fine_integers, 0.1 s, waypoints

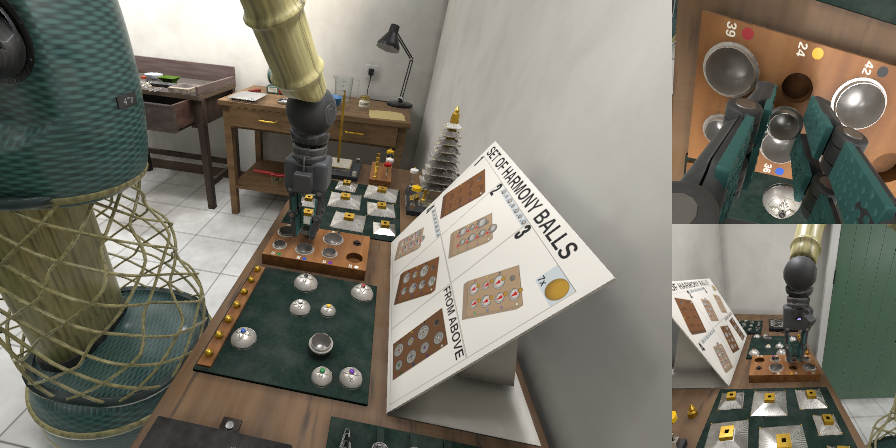R 616 -113 66, 0 -1 -100, 100 -9 0, 23. Camera 705 -695 429, -4 85 -52, 99 10 8
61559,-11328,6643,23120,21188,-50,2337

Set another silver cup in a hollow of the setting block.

62079,-9381,6091,22836,21537,52,1880
